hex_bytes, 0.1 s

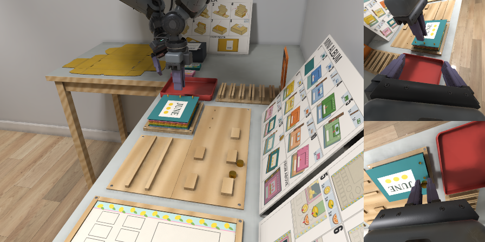R -29 382 872, 1 100 0, 33 0 95, 17. L -60 357 1003, 23 55 -80, -91 40 2, 94. Base. Camera 463, -3 52 86, 100 5 0

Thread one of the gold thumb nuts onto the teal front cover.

80B807819800800800E58800800800800800800000800800800
